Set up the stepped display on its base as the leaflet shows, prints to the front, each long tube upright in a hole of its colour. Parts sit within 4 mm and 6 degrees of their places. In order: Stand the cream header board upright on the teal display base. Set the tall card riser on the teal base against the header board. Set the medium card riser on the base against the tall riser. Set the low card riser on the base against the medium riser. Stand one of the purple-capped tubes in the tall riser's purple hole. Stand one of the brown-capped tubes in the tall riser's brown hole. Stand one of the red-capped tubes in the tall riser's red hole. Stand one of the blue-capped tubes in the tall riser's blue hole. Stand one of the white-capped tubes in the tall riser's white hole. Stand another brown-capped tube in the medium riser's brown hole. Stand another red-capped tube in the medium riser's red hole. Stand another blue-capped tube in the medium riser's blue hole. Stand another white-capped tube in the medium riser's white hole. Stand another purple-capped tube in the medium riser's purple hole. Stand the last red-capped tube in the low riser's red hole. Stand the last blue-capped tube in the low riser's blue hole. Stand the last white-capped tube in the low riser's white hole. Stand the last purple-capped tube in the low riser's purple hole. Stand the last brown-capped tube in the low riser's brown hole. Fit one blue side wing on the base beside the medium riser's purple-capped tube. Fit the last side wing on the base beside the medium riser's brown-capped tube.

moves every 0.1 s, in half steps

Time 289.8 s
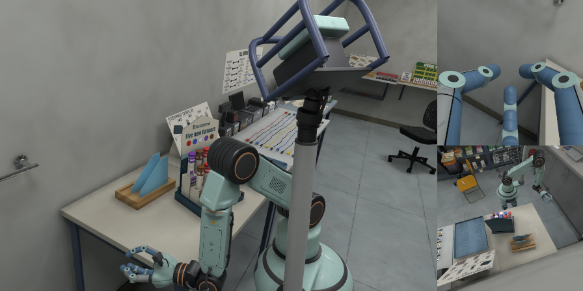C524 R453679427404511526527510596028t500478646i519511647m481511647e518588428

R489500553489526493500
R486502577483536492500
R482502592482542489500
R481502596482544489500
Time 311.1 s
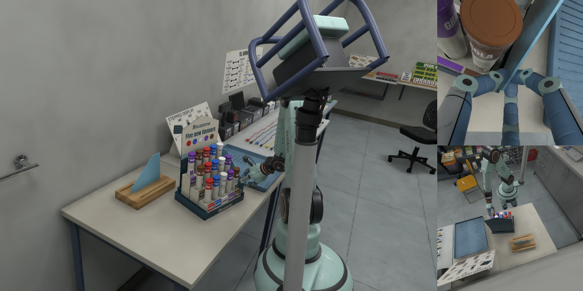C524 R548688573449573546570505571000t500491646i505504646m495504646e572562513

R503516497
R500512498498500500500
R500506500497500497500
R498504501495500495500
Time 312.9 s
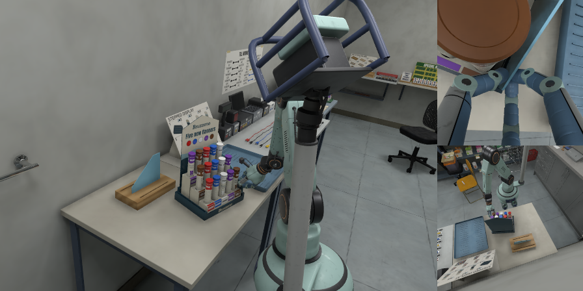C524 R548692574455580539571506570003t500489647i507506647m494506647e570563514

Rt500496499i503501499m496501499
Rm497501500
Ri503501500m496501500
Ri503501501
Rt500500501i503501501m497501501
hold
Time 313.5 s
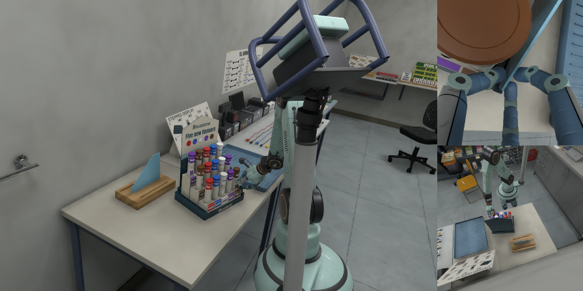C524 R548692574455580539571506570012t500486646i512507646m488508646e570563514

hold
Rm499500500
Rt500499500
R502496499t500491500i508504500m492504500
R505490495
R511480488502500500500i507504500
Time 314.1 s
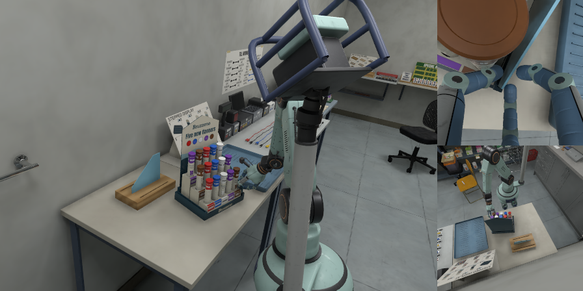C524 R548691574455580539571506570024t500479647i517510647m483510647e570562513

R517472481502498500500
R521466474501496502500
R520464470499496504500
R510464459494490507500
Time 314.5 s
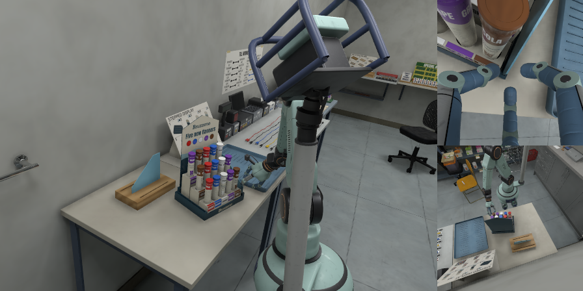C524 R552684568453579539569506572031t500477647i520512647m480512647e573558505

R493468443487478513500
R477470425481468518500
R467470414476462523500
R462470409472460524500
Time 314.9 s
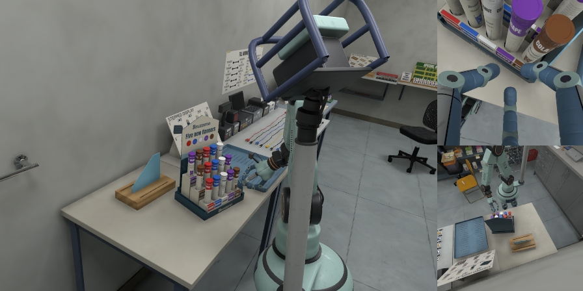C524 R548677552437576518551523583031t500477647i520512647m480512647e575555498

R460472408472458524500
R458474412474458524500
R454476417474458521500
R448480424480458514500
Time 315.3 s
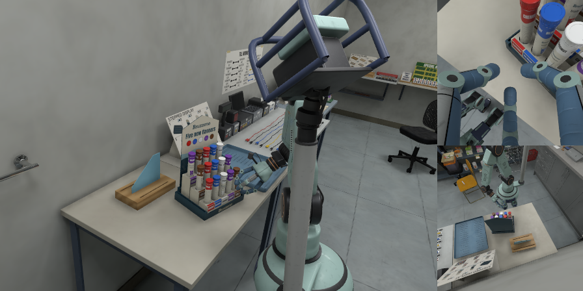C524 R539671532426566483520545587031t500477647i520512647m480512647e574555499

R440484432488458507500
R431488446496460501500
R422494458504460493500
R413500469512462484500
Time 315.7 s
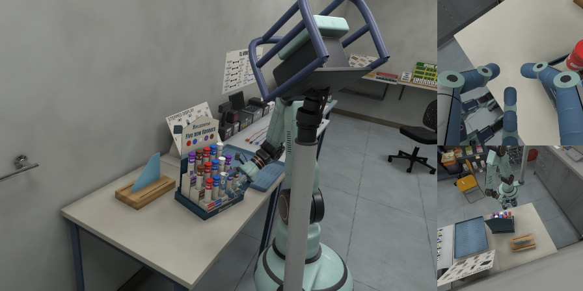C524 R525668518436565459494548587031t500477647i520512647m480512647e568555496

R406506479520462478500
R398510490529462472500
R391512499536464470500
R387512500539464468500
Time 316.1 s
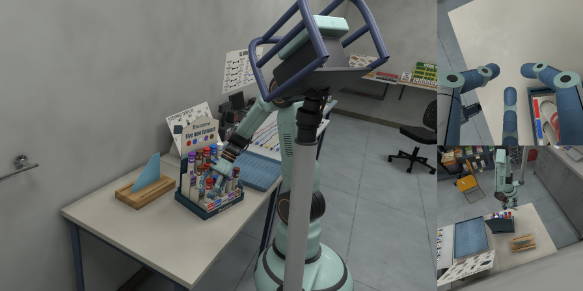C524 R505671515464584460477533591031t500477647i520512647m480512647e560555490

R385514501540464469500
R385516501540464469500
R383516499540464469500
R387516500540464469500
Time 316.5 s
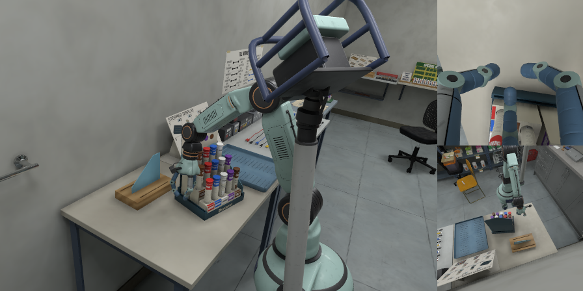C524 R480674515495598483457514589031t500477647i520512647m480512647e543561491

R389518498540464469500
R389520498540466469500
R389520498541464467500
R389520498541464467500
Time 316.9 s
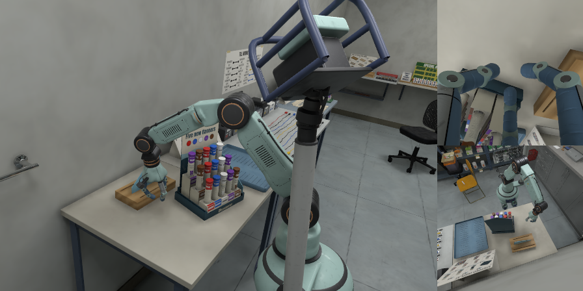C524 R457678515520597515436501577031t500477647i520512647m480512647e519577487

R391522499541464467500
R400522498539464468500
R410520499533468473500
R430516500528476478500
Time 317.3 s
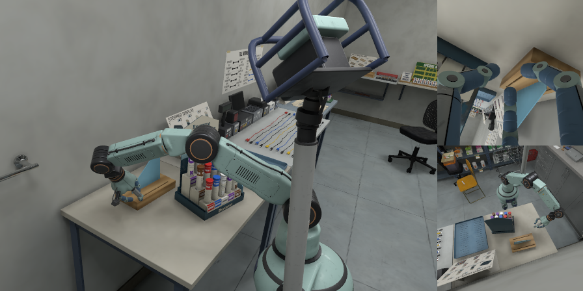C524 R434681515532582548418499558031t500477647i520512647m480512647e497606478

R457512500518484486500
R480508499510490492500
R495504503
R500502502
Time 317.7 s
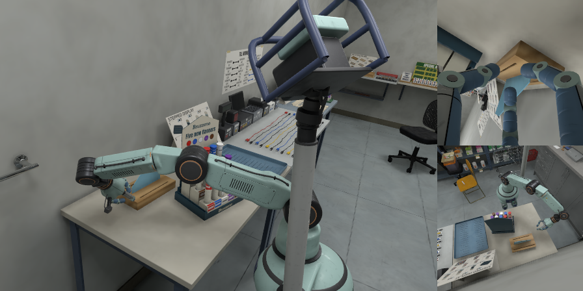C524 R429683515534574558414499551031t500477647i520512647m480512647e492619475

hold
hold
B502498500
B507493500
B515485500
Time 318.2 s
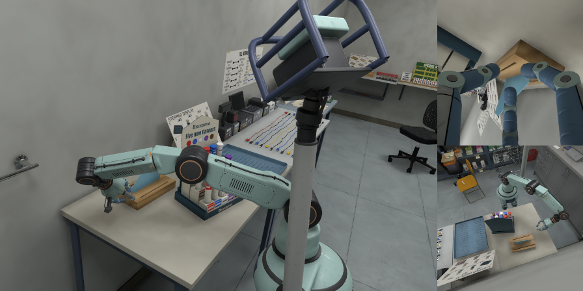C524 R428682517534574558414499551031t500477647i520512647m480512647e492619477

B522477500
B527471500
B529469500
B528470500
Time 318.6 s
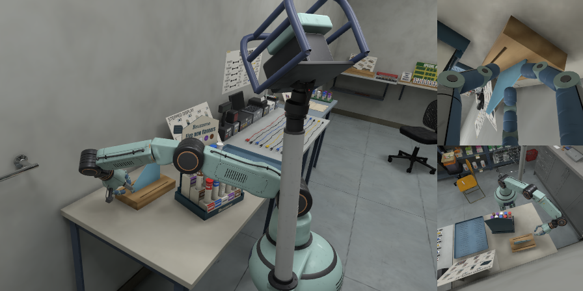C524 R424683533534575558414499551031t500477647i520512647m480512647e488619492

B526473500
B521478500
B514485500
B507492500
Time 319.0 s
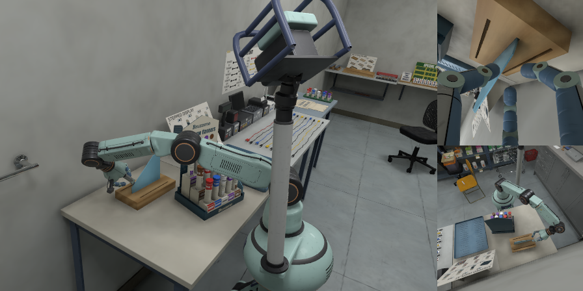C524 R421683547534575557414500551031t500477647i520512647m480512647e485619506

hold
hold
hold
hold
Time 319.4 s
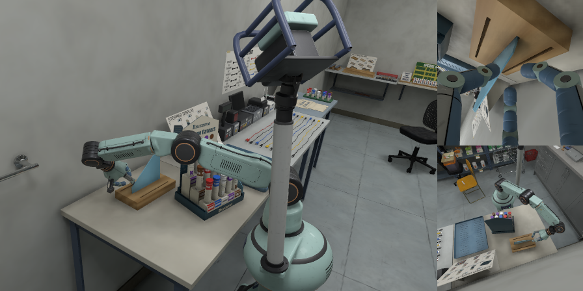C524 R421683546534574558414499551031t500477647i520512647m480512647e485619506

hold
hold
hold
R497500497
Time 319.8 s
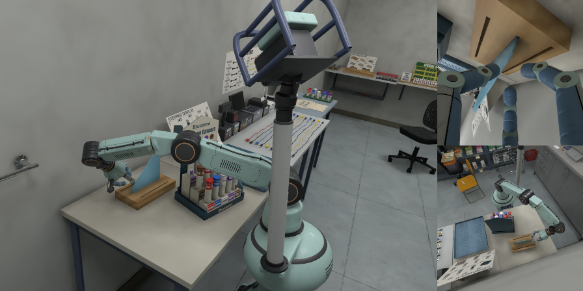C524 R421683547534574558414499551031t500477647i520512647m480512647e485619506

R495500495
R497500495
hold
hold
R501502502
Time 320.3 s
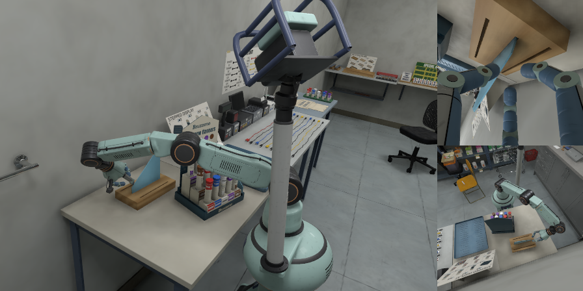C524 R420683546534574558414499551031t500477647i520512647m480512647e484620506

R503508505
R508514510
R511518515
R512522517
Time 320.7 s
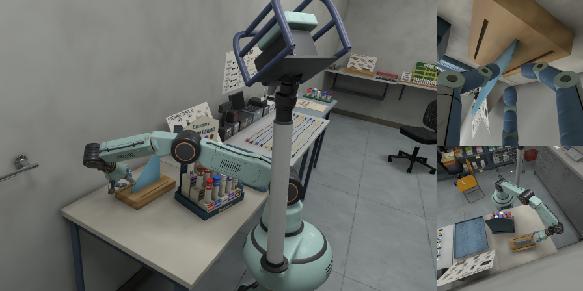C524 R422685548534574558414499551031t500477647i520512647m480512647e485618507

R512524517
R513522515
R514520512
R512516509
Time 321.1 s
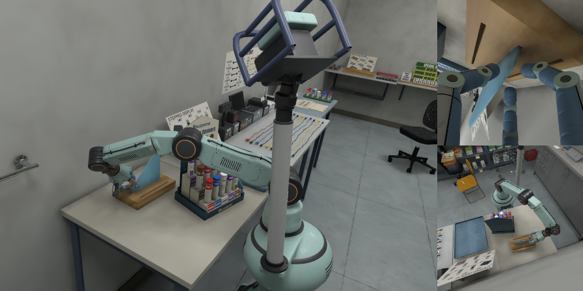C524 R425691551534574558414499551031t500477647i520512647m480512647e485617509

R509510506
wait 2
R500500500
hold
Rt500505500i495497500m505497500
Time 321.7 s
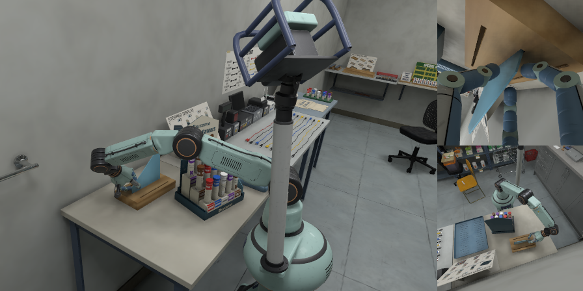C524 R426692552534574558414499551031t500477647i520512647m480512647e486616509

hold
Rt500505500m505497500
Rt500505500i495497500m505497500
Rt500505500i495497500m505497500
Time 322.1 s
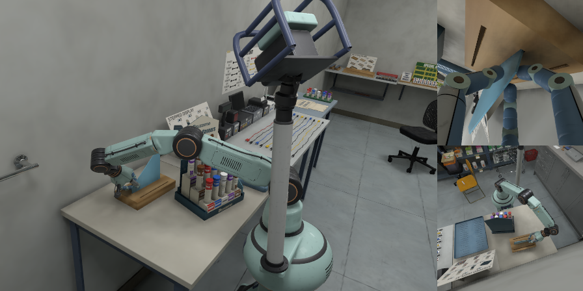C524 R426692552534574558414499551017t500484647i515509647m486508647e486616509

Rt500505500i495497500m505497500
Rt500505500i495497500m506497500
Rt500505500i495497500m506497500
Rt500505500i495497500m506497499
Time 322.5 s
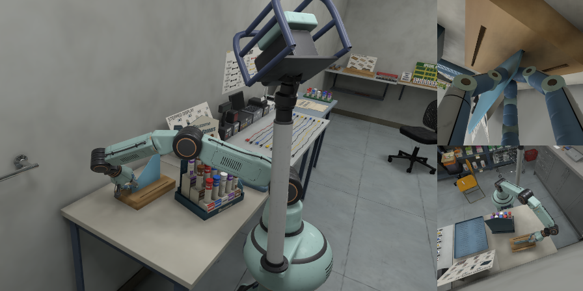C524 R426692552534574558414499551006t500489647i509506647m492506648e486616509

Rt500500499i494497499m504497499
Rt500505498i494496497m506496497
Rt500513493i485491489m515490489
Rt500521488i478487482m523486481
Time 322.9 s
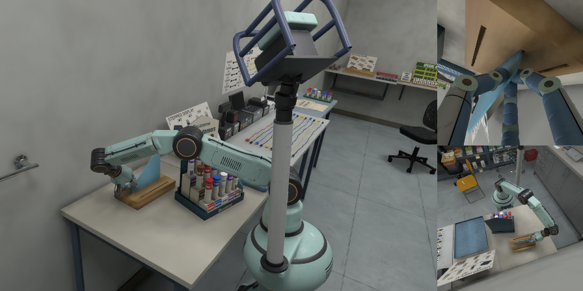C524 R426692552534574558414499551000t500490647i506504646m494504647e486616509

Rt500522486i476485479m526484478
Ri476485480m525485480
Rt500521487m525485479
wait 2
R502494500
R502484499500504500500
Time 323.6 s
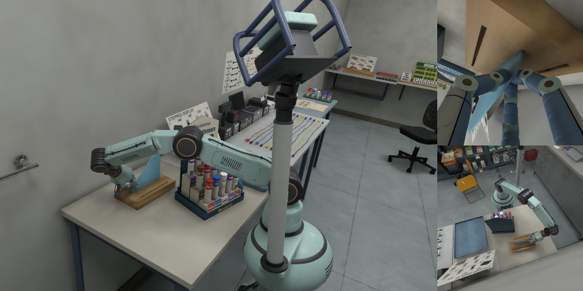C524 R426691552534574558414499551000t500491646i505504646m495504646e486615509

R505470497502508500500
R505462497501508502500
R505454497
R503452497
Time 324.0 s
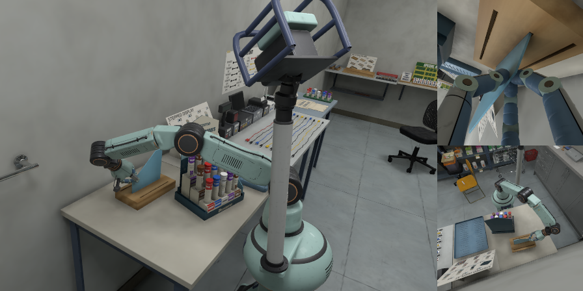C524 R427683552536575556417498555000t500491646i505504646m495504646e487611509

R497452485502494500500
R494454472502484499500
R491452459502474499500
R490450448502466499500
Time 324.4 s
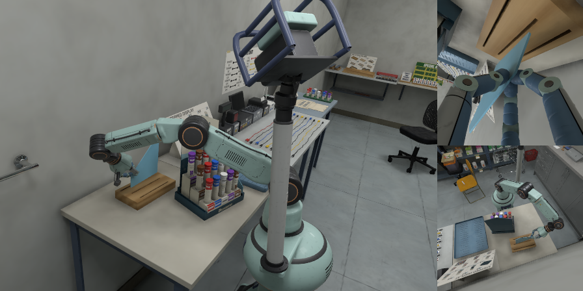C524 R426673546529574561411498545000t500491646i505504646m495504646e491602505

R489452444502464499500
R487454443502464499500
R487458450500466498500
R491464459500472498500
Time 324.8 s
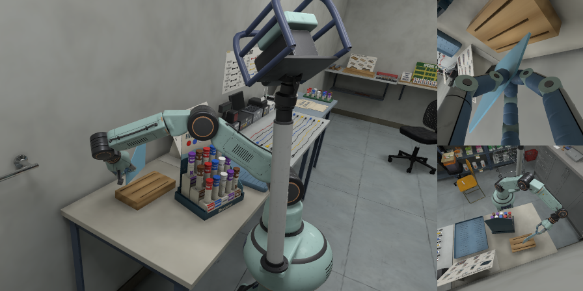C524 R423663534512572568402498519000t500491646i505504646m495504646e497590498

R495474470500480500500
R496484481500488500500
hold
hold
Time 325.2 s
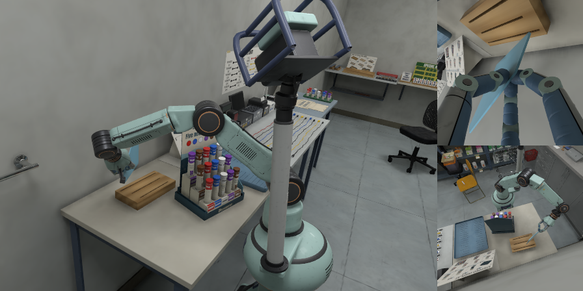C524 R422659530505572569400498509000t500491646i505504646m495504646e501586496

R500500500500500500500
R500500500
B499500500
B495496500
B486489500
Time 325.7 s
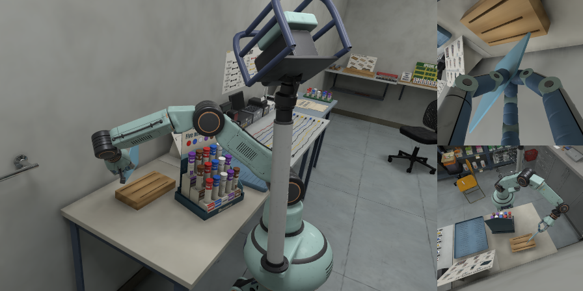C524 R423659530505572569400498509000t500491646i505504646m495504646e502586496

B477481501
B469475501
B464471501
B462469501
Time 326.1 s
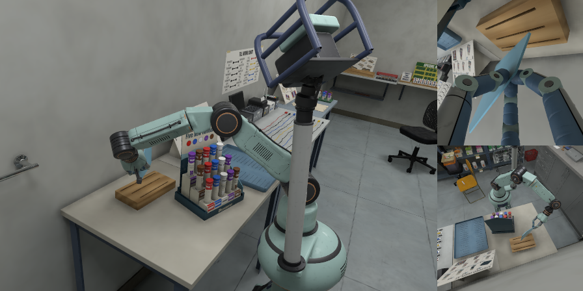C524 R439659532505572569400498509000t500491646i505504646m495504646e517586499

B461469501
B464472500
B471476500
B478481500
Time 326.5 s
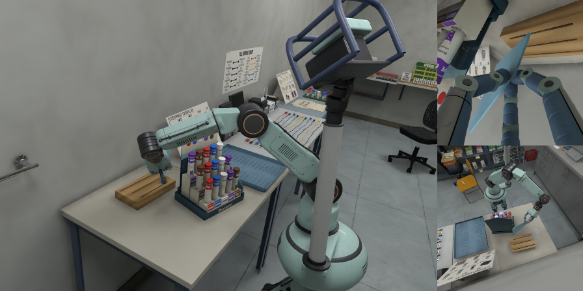C524 R459658535505572569400498509000t500491646i505504646m495504646e537586502

B487489501
hold
hold
hold
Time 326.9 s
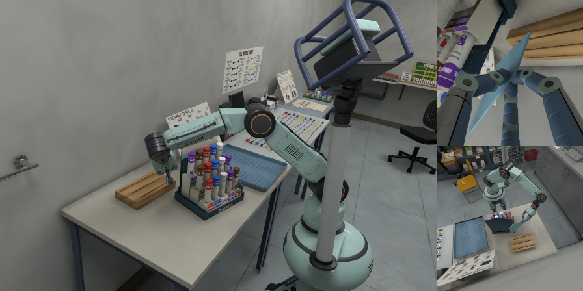C524 R463659536505572569400498509000t500491646i505504646m495504646e542586503

hold
hold
hold
hold
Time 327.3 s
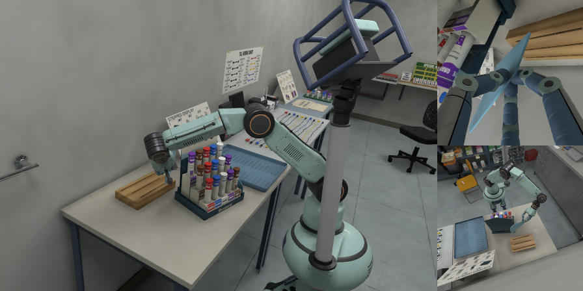C524 R463659536505572569400498509000t500491646i505504646m495504646e541586503

R505502495500496500500
R517506488502490500500
R533508475504480499500
R543514465504472499500
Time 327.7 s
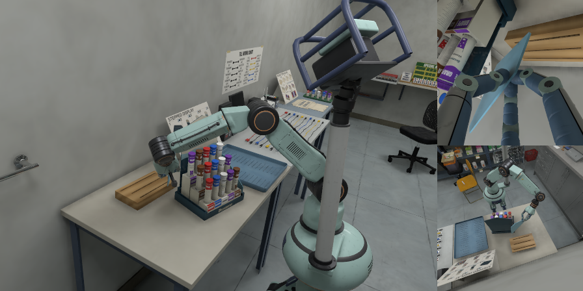C524 R467660533499571571400498500000t500491646i505504646m495504646e546581501

R551516461504468499500
R553518461506466499500
R555520466504466499500
R556522474502466499500
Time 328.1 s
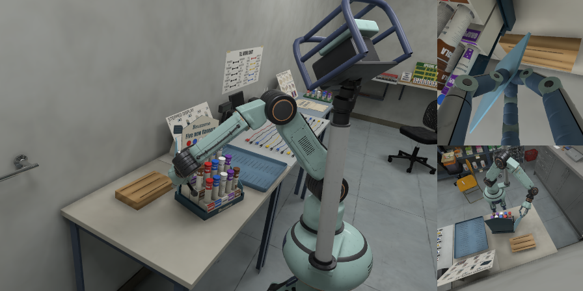C524 R478664525481568571403499475000t500491646i505504646m495504646e557571499

R557524485502466499500
R559526496502466499500
R561528504500466498500
R561530513499466498500
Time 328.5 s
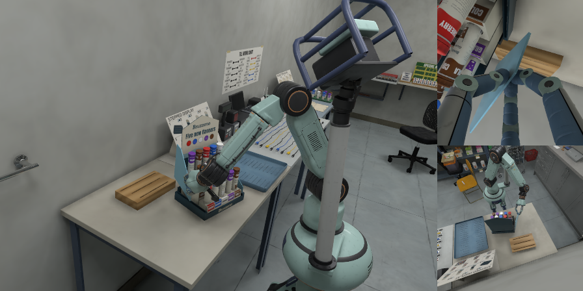C524 R490670524463566565413501450000t500491646i505504646m495504646e567563502

R559534520496466499500
R557534526496468499500
R546534521497474497500
R530532511499484498500
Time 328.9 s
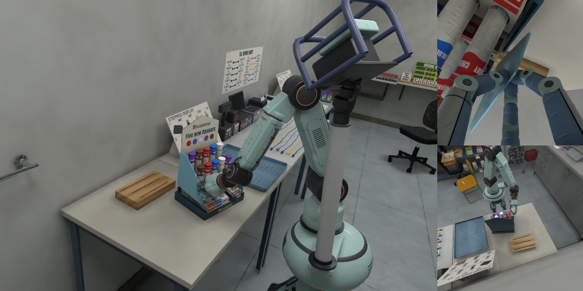C524 R502677528449568553428500431000t500491646i505504646m495504646e574559507

R513526505498492500500
R504516501
R500508500
hold
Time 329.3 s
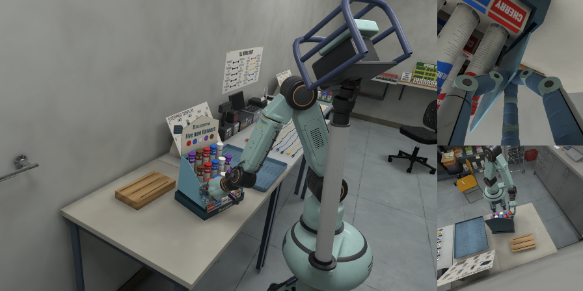C524 R503682529448569551430500428000t500491646i505504646m495504646e572560507

hold
hold
R500502500
R500504502
R500508502
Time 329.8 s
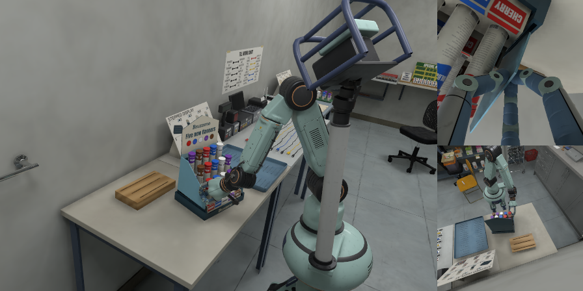C524 R503682529448569551430500428000t500491646i505504646m495504646e572561507

R500510502
R500512500
R500512500
R500510498
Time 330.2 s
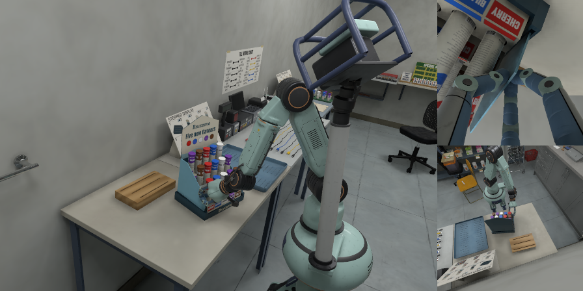C524 R503685529448568551430500428000t500491646i505504646m495504646e569562507

R502506499
R502504500
hold
hold
hold
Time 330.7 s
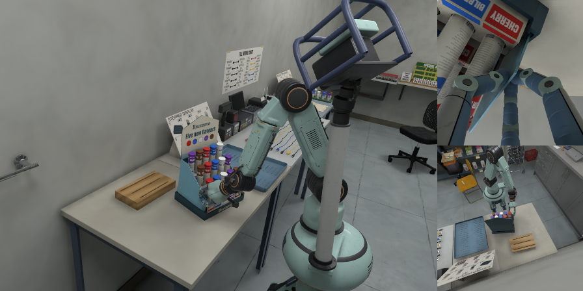C524 R504686529448569551430500428000t500491646i505504646m495504646e568563507

R500502498
R500504498
R500508498
R500510498
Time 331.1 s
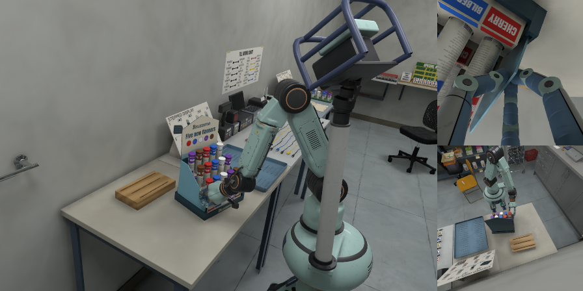C524 R504687529448569551430500428000t500491646i505504646m495504646e567563507

R500512498499500498500
R498512500497502495500
R497514503498502493500
R497514503497500495500
